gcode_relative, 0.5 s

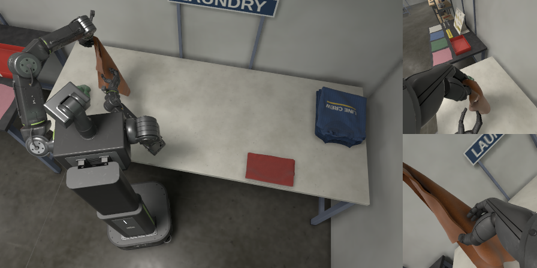R 545 -10 1140, 81 58 -6, 58 -81 0, 40, tips 13 13 104, 18 65 105, 3 66 105, -10 66 102, -23 68 92. L 590 3 1343, 33 -38 -86, -33 -90 27, 0, tips 11 -49 98, 18 -45 105, 3 -44 104, -11 -41 102, -24 -42 92. Base. Camera -549 -325 2467, 44 -9 -89, -15 -99 2

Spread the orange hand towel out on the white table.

T1 G91 G1 X0.0 Y0.0 Z0.0 A0.0 B0.0 C0.0 S39.4
